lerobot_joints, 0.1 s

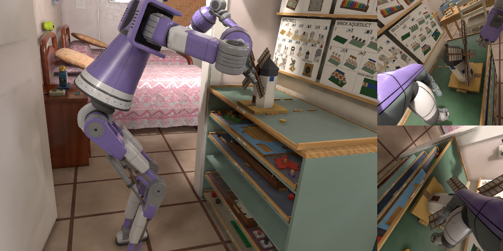R joints 97 58 -70 131 50 -74 -16, 497 -166 972, 54 -42 -73, 32 91 -28, 12, tips 15 28 124, 15 66 125, 6 43 74, -10 41 66. L joints 92 39 -30 104 74 -98 2, 530 157 1085, 0 0 -100, -71 71 0, 16, tips 15 -25 124, 15 -69 126, 6 -43 74, -10 -40 66. Torso joints 408. Base. Camera -168 -1327 1235, 29 89 -35, 96 -29 5
{"right_j1.pos": 97.0, "right_j2.pos": 57.6, "right_j3.pos": -69.6, "right_j4.pos": 131.5, "right_j5.pos": 50.2, "right_j6.pos": -73.9, "right_j7.pos": -16.0, "right_grip.pos": 13, "right_thumb_x.pos": 15.0, "right_thumb_y.pos": 27.5, "right_thumb_z.pos": 124.4, "right_index_x.pos": 15.4, "right_index_y.pos": 66.0, "right_index_z.pos": 125.3, "right_middle_x.pos": 5.9, "right_middle_y.pos": 43.4, "right_middle_z.pos": 73.6, "right_ring_x.pos": -9.8, "right_ring_y.pos": 40.5, "right_ring_z.pos": 66.0, "left_j1.pos": 91.6, "left_j2.pos": 39.1, "left_j3.pos": -29.5, "left_j4.pos": 104.2, "left_j5.pos": 73.9, "left_j6.pos": -97.9, "left_j7.pos": 2.0, "left_grip.pos": 17, "left_thumb_x.pos": 15.0, "left_thumb_y.pos": -25.2, "left_thumb_z.pos": 124.0, "left_index_x.pos": 14.8, "left_index_y.pos": -68.9, "left_index_z.pos": 125.7, "left_middle_x.pos": 6.4, "left_middle_y.pos": -43.3, "left_middle_z.pos": 74.1, "left_ring_x.pos": -9.9, "left_ring_y.pos": -40.4, "left_ring_z.pos": 65.8, "t1.pos": 408.0, "forward.pos": 0.0, "left.pos": 0.0, "turn_left.pos": 0.0}

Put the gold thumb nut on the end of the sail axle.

{"right_j1.pos": 93.6, "right_j2.pos": 63.0, "right_j3.pos": -66.1, "right_j4.pos": 124.7, "right_j5.pos": 56.9, "right_j6.pos": -66.9, "right_j7.pos": -12.7, "right_grip.pos": 13, "right_thumb_x.pos": 14.9, "right_thumb_y.pos": 27.8, "right_thumb_z.pos": 124.4, "right_index_x.pos": 15.2, "right_index_y.pos": 66.5, "right_index_z.pos": 125.2, "right_middle_x.pos": 5.8, "right_middle_y.pos": 43.2, "right_middle_z.pos": 73.8, "right_ring_x.pos": -9.8, "right_ring_y.pos": 40.5, "right_ring_z.pos": 66.1, "left_j1.pos": 91.6, "left_j2.pos": 39.1, "left_j3.pos": -29.6, "left_j4.pos": 104.1, "left_j5.pos": 73.8, "left_j6.pos": -97.9, "left_j7.pos": 2.0, "left_grip.pos": 16, "left_thumb_x.pos": 15.2, "left_thumb_y.pos": -26.0, "left_thumb_z.pos": 124.0, "left_index_x.pos": 14.6, "left_index_y.pos": -68.6, "left_index_z.pos": 125.7, "left_middle_x.pos": 6.3, "left_middle_y.pos": -43.6, "left_middle_z.pos": 73.8, "left_ring_x.pos": -9.9, "left_ring_y.pos": -40.4, "left_ring_z.pos": 65.9, "t1.pos": 408.1, "forward.pos": 0.2, "left.pos": -0.2, "turn_left.pos": 0.0}
